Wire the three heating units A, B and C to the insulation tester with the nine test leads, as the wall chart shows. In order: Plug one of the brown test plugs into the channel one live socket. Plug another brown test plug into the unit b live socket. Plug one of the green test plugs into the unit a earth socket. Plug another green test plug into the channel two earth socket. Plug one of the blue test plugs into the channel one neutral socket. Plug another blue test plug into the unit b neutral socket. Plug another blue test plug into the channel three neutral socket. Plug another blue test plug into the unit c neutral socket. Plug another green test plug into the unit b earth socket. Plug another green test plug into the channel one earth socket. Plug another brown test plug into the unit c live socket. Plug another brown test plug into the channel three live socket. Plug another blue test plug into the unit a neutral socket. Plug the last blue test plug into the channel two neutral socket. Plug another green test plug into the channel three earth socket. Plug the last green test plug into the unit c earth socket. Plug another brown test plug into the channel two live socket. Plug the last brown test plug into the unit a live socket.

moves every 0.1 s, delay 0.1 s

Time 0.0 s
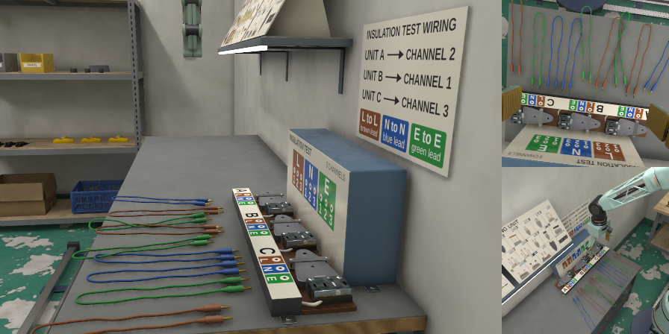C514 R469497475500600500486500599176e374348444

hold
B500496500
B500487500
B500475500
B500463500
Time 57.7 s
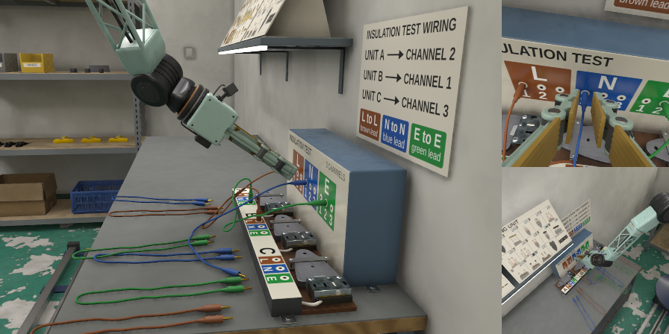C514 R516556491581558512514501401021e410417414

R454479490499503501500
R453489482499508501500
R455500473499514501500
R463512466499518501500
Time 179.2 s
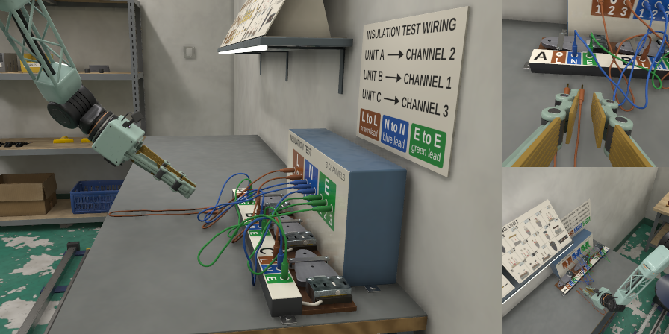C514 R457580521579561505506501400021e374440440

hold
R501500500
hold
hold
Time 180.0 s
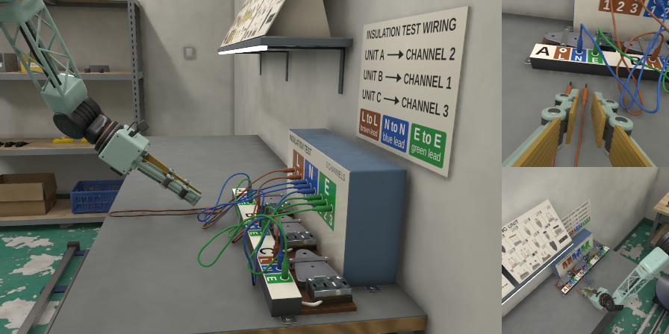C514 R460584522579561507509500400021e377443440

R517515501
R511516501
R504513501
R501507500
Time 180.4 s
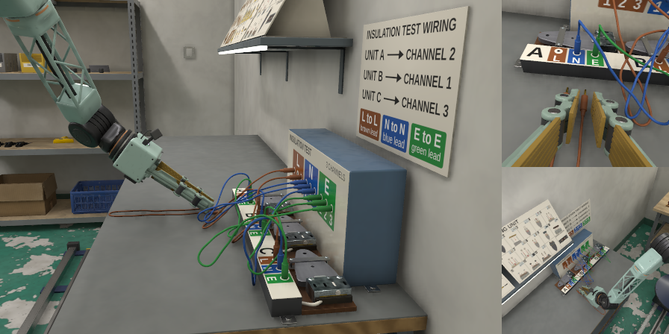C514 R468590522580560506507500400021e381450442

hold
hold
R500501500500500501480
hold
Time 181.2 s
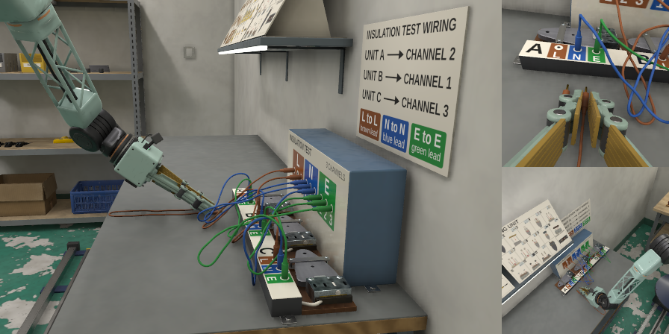C514 R468592522580560506508500400010e382451442

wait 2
R492495500
R482491498
R469487496
R463485494
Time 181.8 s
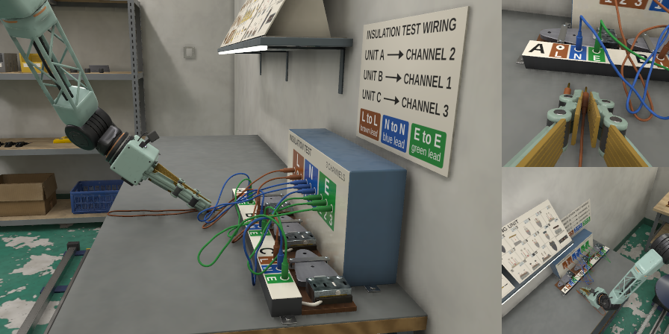C514 R464590522580560507508501400010e379449442

R472471493
R485457492499500501500
R497449490
R506448490499500501500
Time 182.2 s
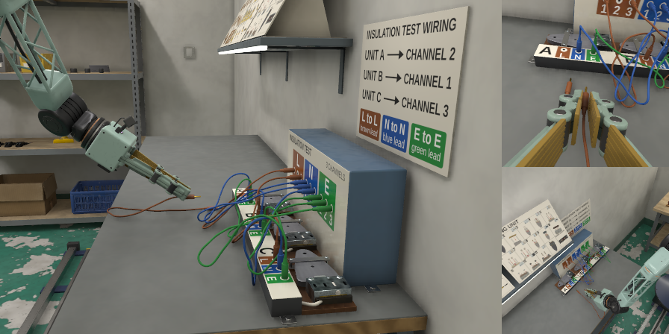C514 R453578519580559509510501401010e371436438

R520455489
R533462488499500500500
R543474489
R548483489
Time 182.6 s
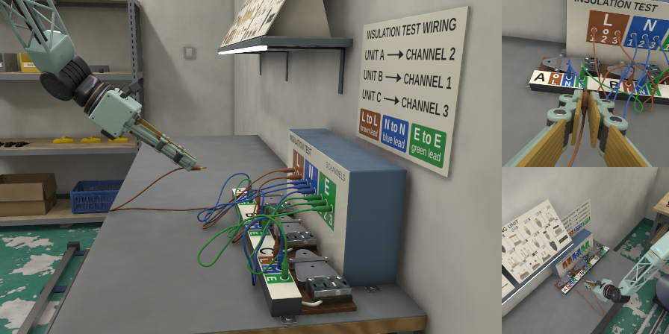C514 R460558515579561509511500401010e375420429

R551488490500499499500
R551490490500498499500
R549495492
R547502495
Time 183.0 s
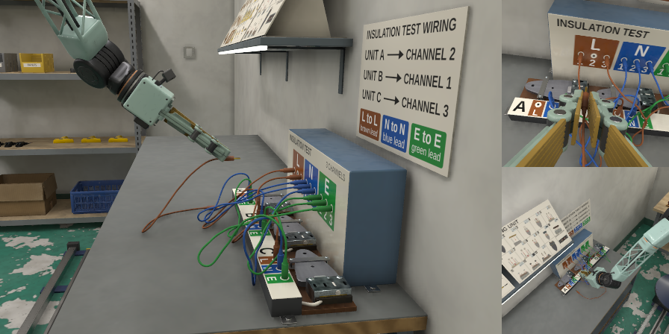C514 R482552510579561509512499401010e388417423

R541510499501499499500
R536517501
R532521503
R530521504
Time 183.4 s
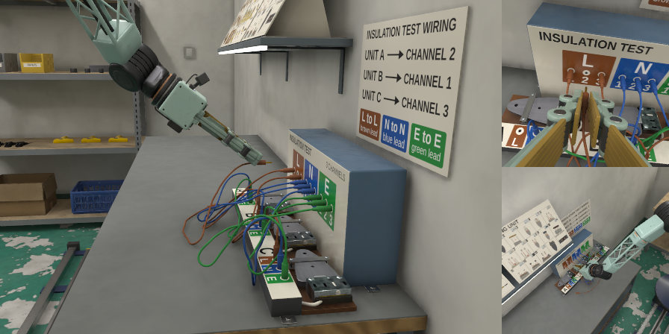C514 R500555509578561509512500401010e400422422

R525514504
R519507503
R510501502
hold
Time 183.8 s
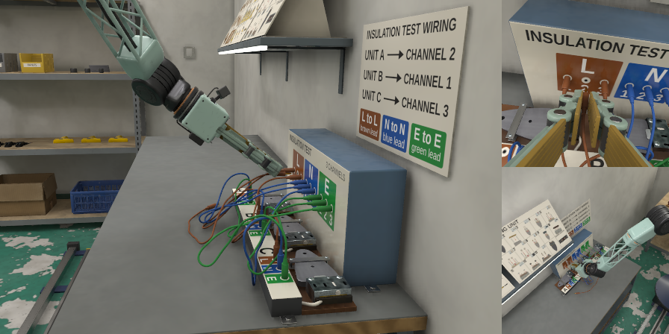C514 R512562510579561510512500401010e407431424

hold
hold
hold
hold
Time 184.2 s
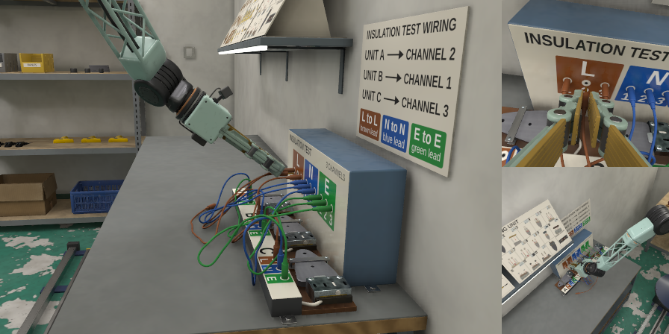C514 R513562511579560510513500401010e407431424

R502501502
R505501502
R508501502
R509500501
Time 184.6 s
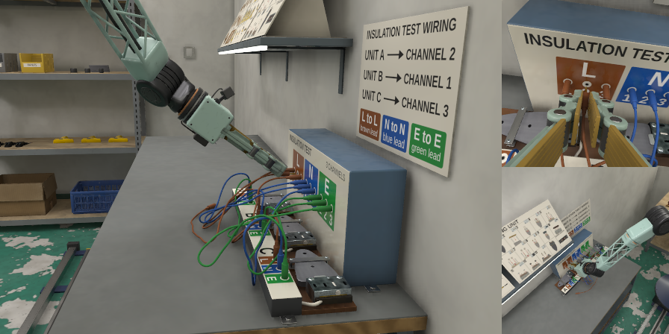C514 R514562511579560510513500401010e408432424

R509499502
R510499502
R512500502
R514501502
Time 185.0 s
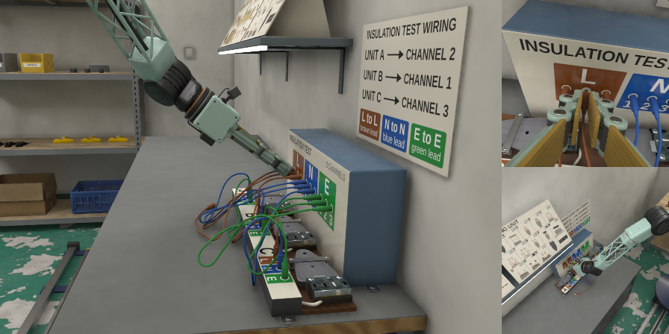C514 R518562512579561510512500401010e410433424

R515501502
R516502503
hold
R509502502
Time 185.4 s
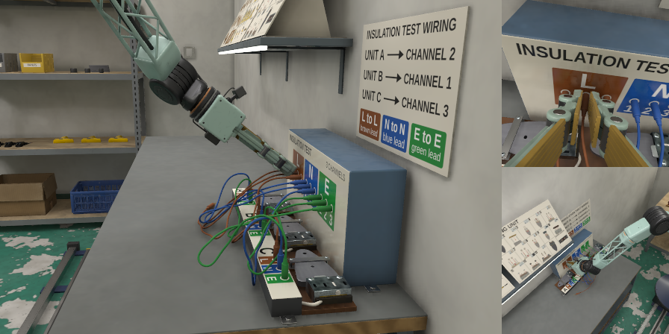C514 R520562512578562510513499401011e412435423

R503501501
R497500500
R496499500
hold
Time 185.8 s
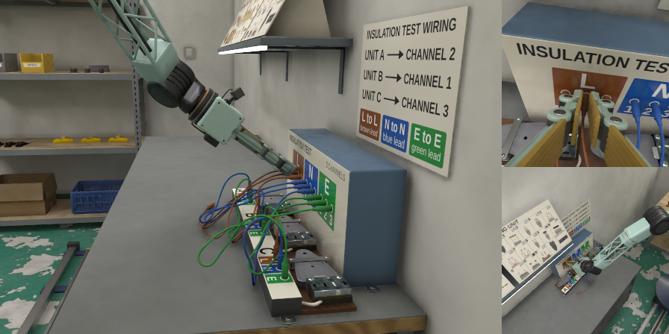C514 R520562512579560511513501401010e411434423

hold
R498499499500500500510
hold
hold
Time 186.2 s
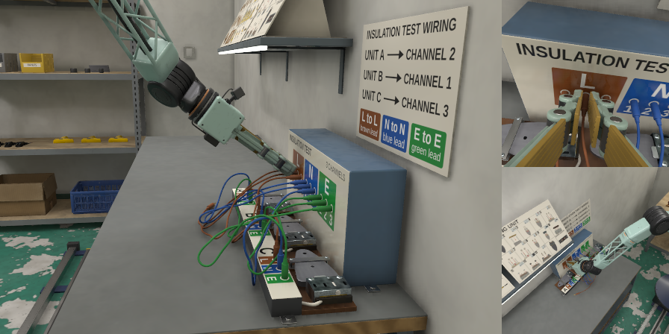C514 R520562512579560511513500401012e411434423

hold
R497496499
R491489499
R480480498
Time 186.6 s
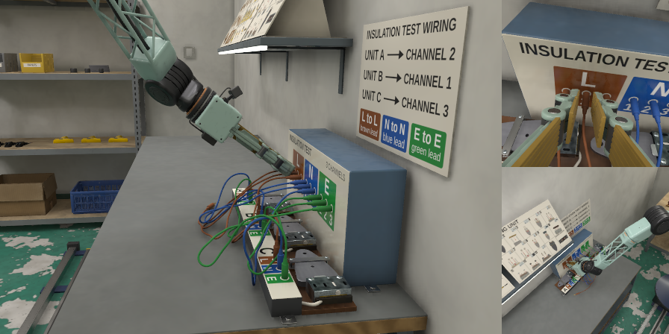C514 R518561512579560511513500401021e410433423

R470476495
R460475495
R453477495499499500500
R450486498499495501500
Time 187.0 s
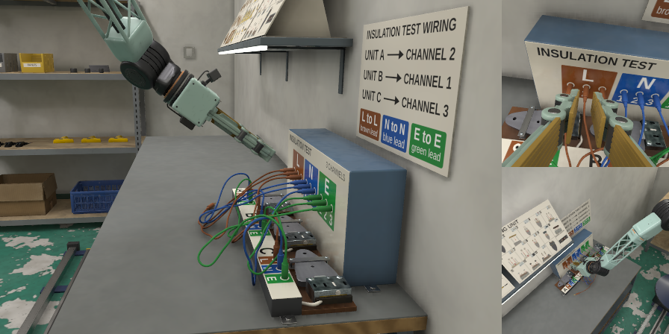C514 R503550510579560512515501401021e402422421

R448497502498490502500
R450509507498484503500
R455519511498480503500
R460523512499478504500
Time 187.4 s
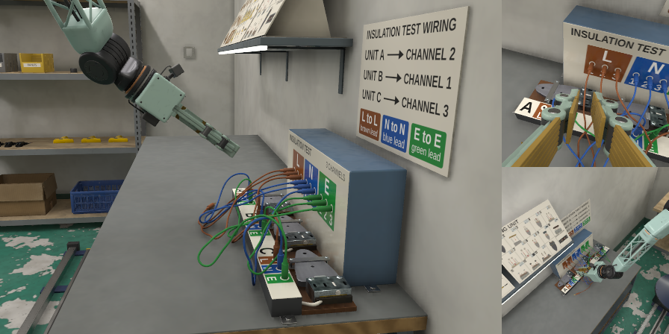C514 R482550512575561526533500406021e391410418

R462525512498478504500
R465524511498479504500
R470526512499480504500
R476530512499481504500
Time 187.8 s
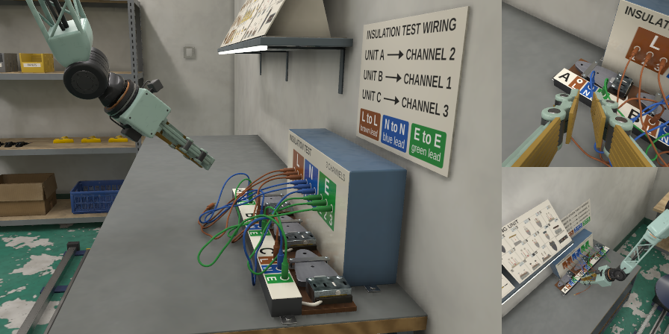C514 R466560517562564546560499420021e390408416

R482534513498482503500
R493539514499486503500
R505540514500490503500
R510534511500493502500
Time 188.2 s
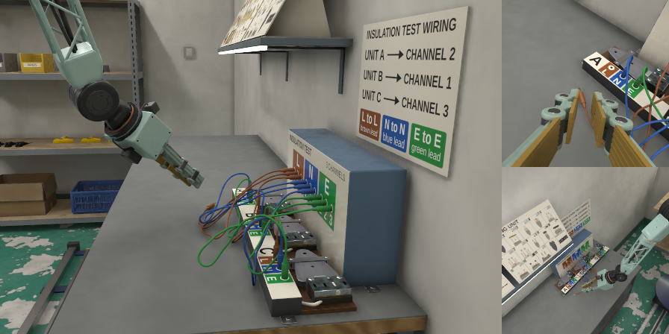C514 R460575522549566556576499435021e395415420

R509523506
R505510503
hold
hold
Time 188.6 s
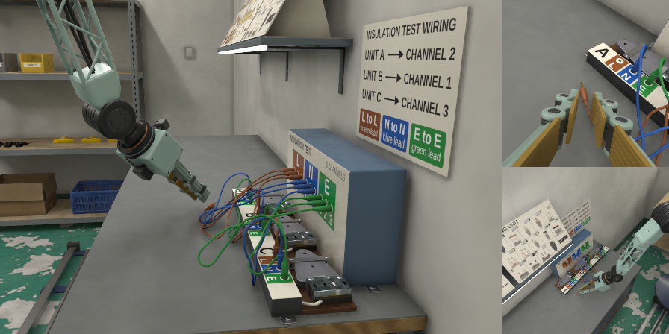C514 R464583525546567558579500438021e401424423

hold
R501500499500499500500
R501500498
hold
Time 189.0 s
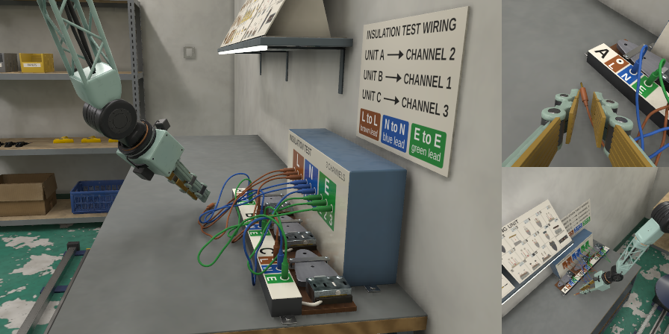C514 R464583524546567559579500439021e401424422

hold
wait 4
R499500500
hold
hold
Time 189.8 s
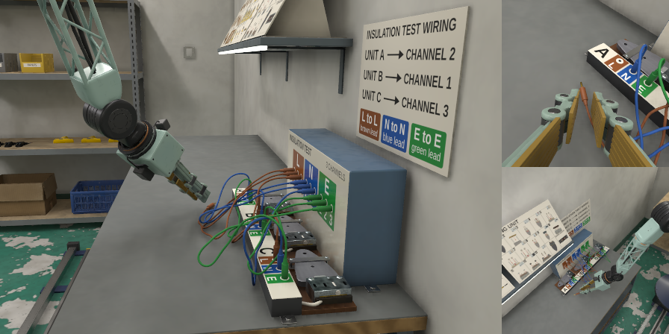C514 R464583524545567559579500439021e402423422

hold
hold
R500500499500500501500
hold
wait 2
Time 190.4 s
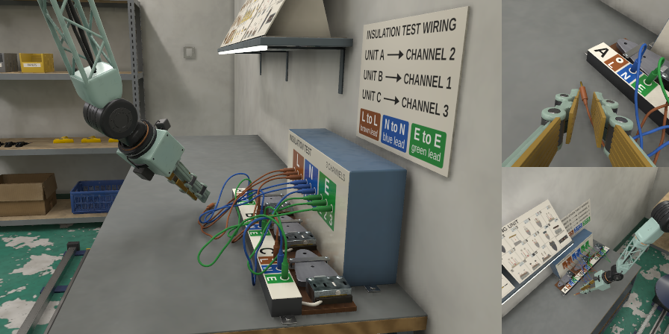C514 R464583524545567559579500439021e402423422

R500500501
R500500501500501499500
hold
hold
hold
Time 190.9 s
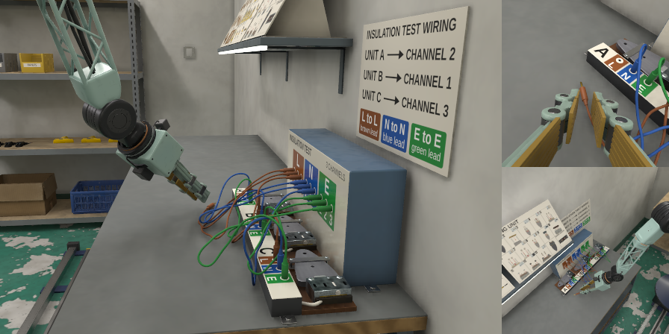C514 R464583524546567558579500438021e401423422

hold
hold
R500500500500499500500
hold
hold
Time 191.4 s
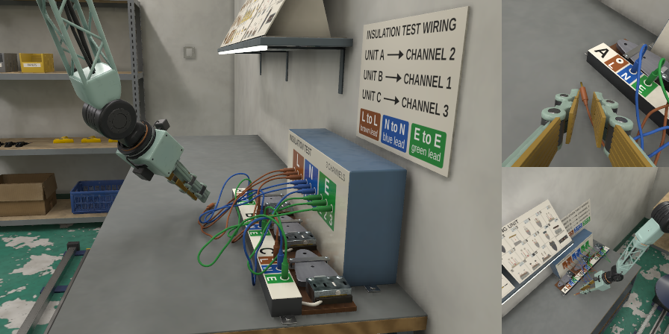C514 R464583524546567559579500439021e401423422

R500500500
hold
R501500501
R505502506502500500500
R510506512503500499500
R511512514502499498500
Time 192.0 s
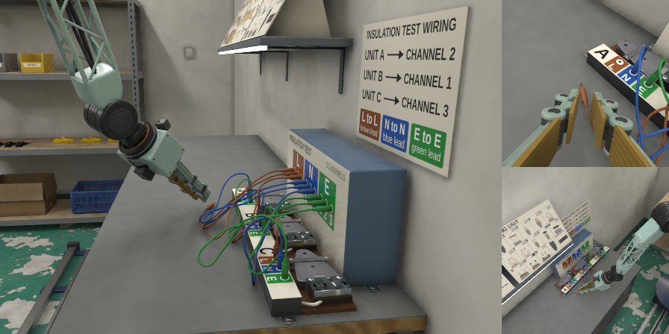C514 R465583525546566559579500439021e402424423

R509516513502499498500
R506516508
R503514503
R501507500
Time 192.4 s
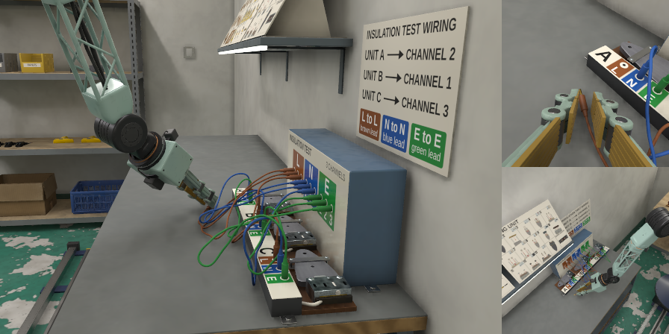C514 R469590531546564561580500439021e405433426

hold
hold
R500501501500500500479
hold
hold
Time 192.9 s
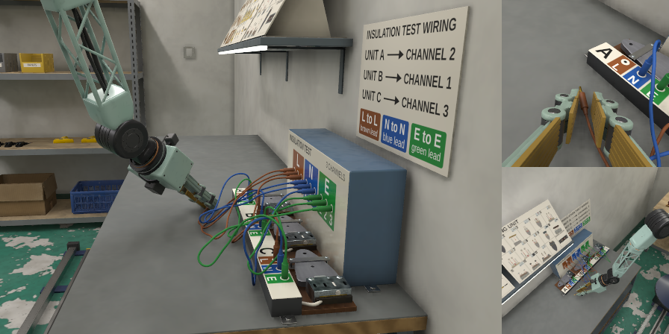C514 R469591531547564562580500440021e405434426

R500501500
hold
hold
hold
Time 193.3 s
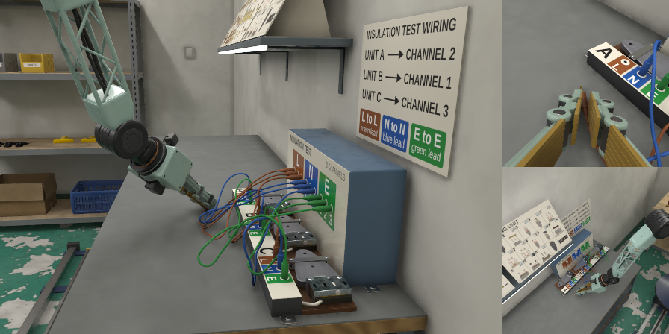C514 R469591531547563562580500440011e405434427

hold
R500490500501501501500
R500479500502504504500
R500472499508516513500
R499473499515528523500
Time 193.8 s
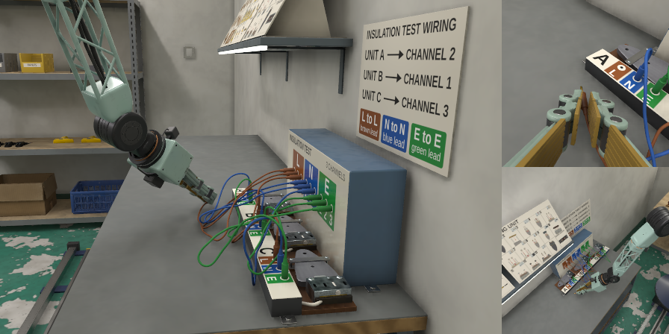C514 R469585530547564561576507435011e405431425

R499476498520535527500
R498479497522538527500
R497482498522539527500
R497483498523540527500
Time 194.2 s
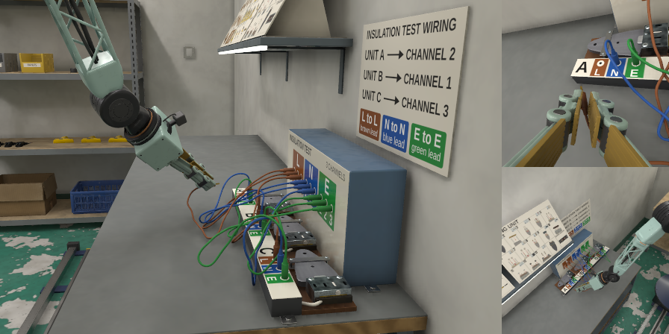C514 R468575530551566555522553418011e400422422

R497483498524540526500
R496484499524539525500
R498485499524539524500
R501487500525540523500
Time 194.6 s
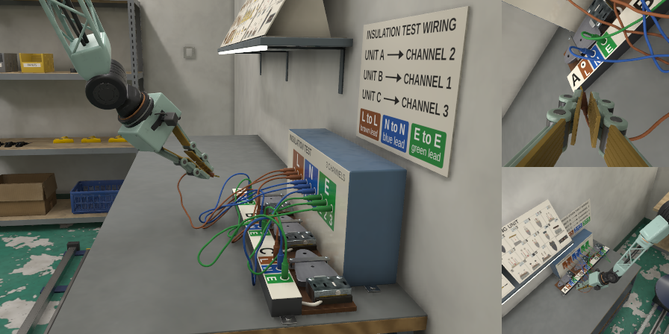C514 R467568529555568548452573451011e394417421

R504488503525540522500
R506489504526541522500
R509491506526541521500
R512492507527541519500
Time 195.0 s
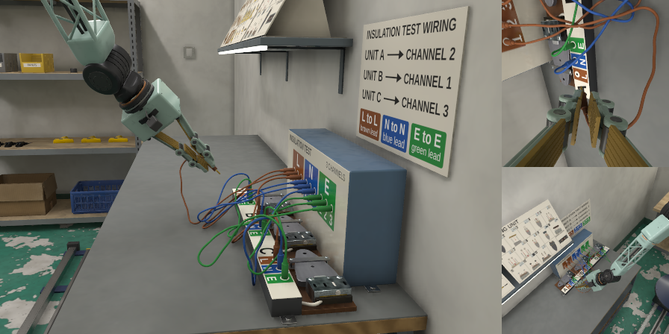C514 R469563530558571540419555521011e392416421

R513492508527541518500
R513492508528541517500
R514492509528541516500
R517494510527539515500
